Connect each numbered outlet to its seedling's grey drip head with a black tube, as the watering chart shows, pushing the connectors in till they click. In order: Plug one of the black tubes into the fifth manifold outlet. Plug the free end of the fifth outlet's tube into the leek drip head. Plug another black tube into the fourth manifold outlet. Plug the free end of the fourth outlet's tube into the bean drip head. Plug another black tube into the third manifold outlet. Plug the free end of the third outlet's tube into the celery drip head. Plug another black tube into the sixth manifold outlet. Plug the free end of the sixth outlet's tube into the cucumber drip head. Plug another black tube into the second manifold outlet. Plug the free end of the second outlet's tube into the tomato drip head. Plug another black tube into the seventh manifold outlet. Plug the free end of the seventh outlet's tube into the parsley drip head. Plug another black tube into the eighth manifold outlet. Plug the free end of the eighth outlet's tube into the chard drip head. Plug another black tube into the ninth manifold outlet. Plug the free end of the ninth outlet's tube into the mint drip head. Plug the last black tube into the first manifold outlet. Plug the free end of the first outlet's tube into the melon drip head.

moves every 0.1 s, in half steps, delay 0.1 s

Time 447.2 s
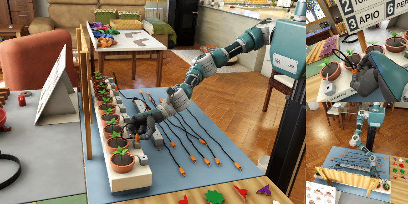C525 R495625443475560424405499531002t521534607i519555609m506546563r490543556l478542550e568586545

hold
R504508499t499520488i504481487m500499501l500500501
R502500499500500500500t498512494i502491493m500498503r499500503
R502498499t497501499i500504498m500498508r500496505l501498505
R503494503t497496499i499509499m500499509r500497508l501498507
R509484521t497495500i499510500m500500507l501498506
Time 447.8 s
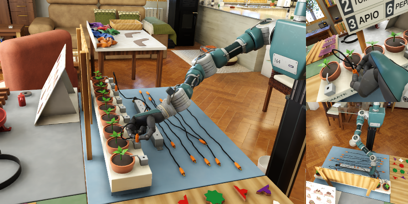C525 R495625443475560424405499531001t519534607i519557607m506543568r490541560l478540554e568586546

R515470540t498494500m500501504r500500504
R518442544503496500500t499498500i499502500r500500502l500500502e477474563
R519418539506490501500i500499500e471456563
R527406530508486501500i500499500m500500501e473448556
R542412520510484500500e479450546
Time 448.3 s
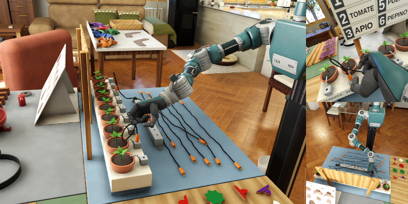C525 R499612453478562425404498527011t517529606i517565608m506544574r490540565l478539559e563580562

R569436505512482498500e485462533
R593464493512482498500e493480524
R605488486512482498500e498492510
R607500482512484498500e500500503
R607508482510486500500e502506496
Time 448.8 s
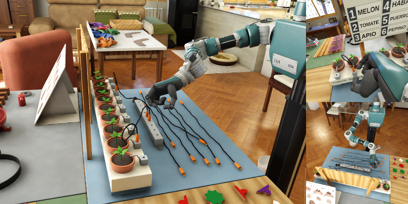C525 R520600454489569429401497512010t517529606i517565608m506544574r490540566l478539559e561575567

R606512480510486500500e502508490
R606518480510486500500e503510485
R604526482510484500500e504514483
R600536483510484500500e508518481
R595544484510486500500e509522477
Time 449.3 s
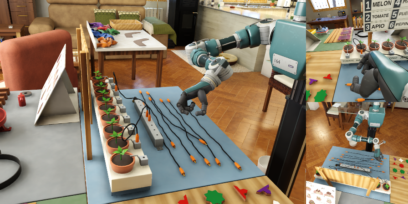C525 R548605450498575434400496499010t517529606i517565608m506544574r490540566l478539559e562578563

R589554486509486498500e512528477
R587562486509486498500e515532477
R582564487510486500500e517532476
R582566487510486500500e518534472
R582568487510486500500e521536472
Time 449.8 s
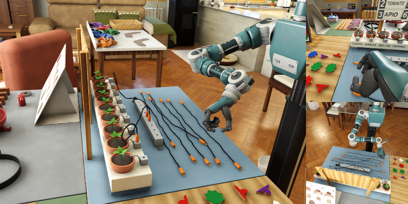C525 R571621447506581441401498486010t517529606i517565608m506544574r490540566l478539559e566586557

R578570488510486500500e523534471
R566574489509488498500e522532477
R550574492507490499500e522530482
R527564496506492501500e516524492
R512548498e512516498
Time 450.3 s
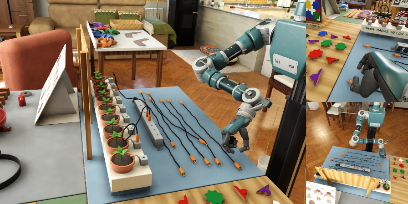C525 R588640445513585449403500475010t517529606i517565608m506544574r490540566l478539559e572595551

R502526499e507508502
R502510499
hold
hold
R501508502
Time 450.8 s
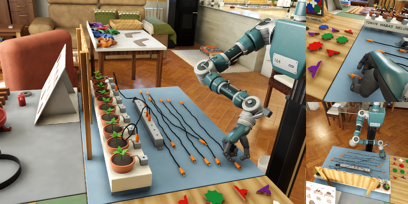C525 R588645445513585450403500474010t517529606i517565608m506544574r490540566l478539559e573596552

R501520502503498500500
R501526502
R503526500500500500500
R503522500
R503518500
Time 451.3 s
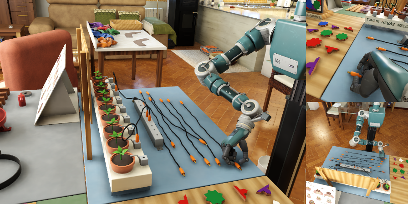C525 R588651445514586450404500474010t517529606i517565608m506544574r490540566l478539559e575599552

R502508499
hold
Rt500500501
hold
Rt500502500i500497500
Rt500504500i500495500
hold
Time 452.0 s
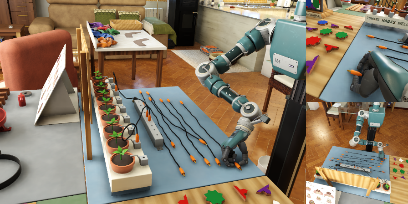C525 R588652445514586450404500474008t518530606i518563608m506544574r490540566l478539559e575599552

Rt500504500i501495500
Ri501495500
hold
Rt499499501
Rt500505498i501494497m500500499r500501499l501500499
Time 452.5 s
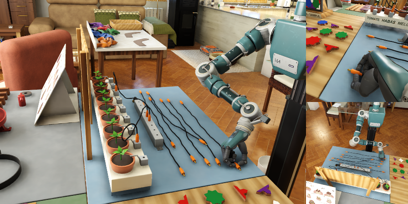C525 R588652445514586450404500474002t518534606i519558608m506544574r490540566l478539559e575599552

Rt501513493i502487492m500500497r500500497l501500497
R503504500t502519489i504482488
R500498500501500502500m500500497r500500497
R495476504507498505500t502519489m500500497r500500497l501500498e484478493
R488450507513494510500t502517491i504484490m500500497l501501498e470458489
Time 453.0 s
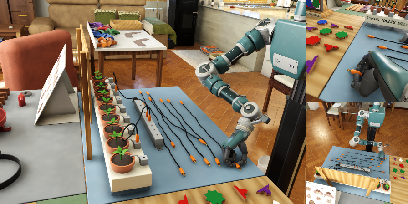C525 R588651446513587452404499473000t518535606i519556607m506544570r490540562l479539556e574597552

R474440516520490515500t502514493i503486492m500500497r500500497l500501498e464444491
R462444526527488520500t501512494i502488493m500500497l500500498e465440498
R451448532529488523500t501508496i502492495m500500497r500501497l500500498e464434501
R450450534529488523500m500500497l500501498e467432501
R450454534529488523500m500500497l500501498e471434503
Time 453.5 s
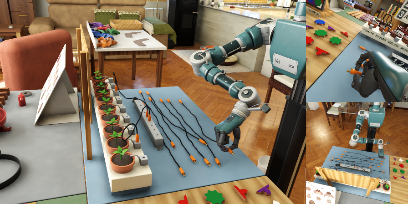C525 R576636453500596473408490462000t517535606i520556608m506544565r490541558l479540552e564581551

R450458534529488523500r500501499
R448462535531488521500
R446466535531488521500m500501499r499501499l500501499
R444474536529488523500
R442480537529488523500e486448511
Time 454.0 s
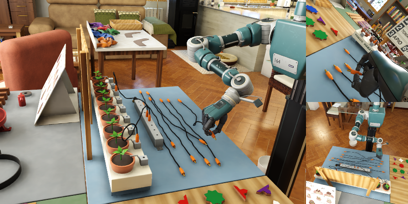C525 R560627464481598499416483448000t517535606i520556608m506545563r490542556l478542551e559567554

R442486537529486523500r500502499
R441488538529486523500
R441494541529488523500
R439496540529488523500e496470511
R439498540529488523500e496468508
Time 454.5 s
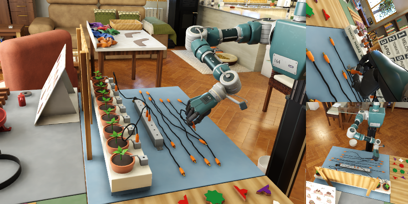C525 R543625475460589520427482434000t518535606i520556608m506545563r490543556l478542550e557556557

R438498541529488523500e498474510
R439500542529488523500e497478513
R439500542529488523500e497476513
R439500542529488523500
R439498542529488523500
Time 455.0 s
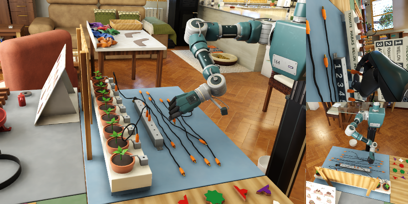C525 R525624487440571536438488422000t518535606i520556608m506545563r490543556l478542550e556550560

R439502542529488523500
R442506540529488523500
R447514536528488521500
R454524533525488521500e503550529
R472536520518490516500e505566525
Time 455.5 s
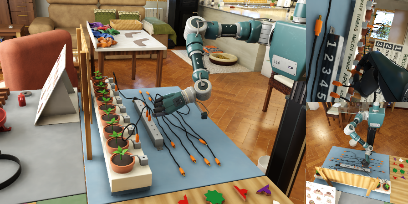C525 R509626498423547544449497414000t518535606i520556608m506545563r490543556l478542550e556552564

R490544510512494511500t503510494i501491495e506556508
R502528499t502509495i500492496e504534499
R506510498501500502500
Rt501508496
hold
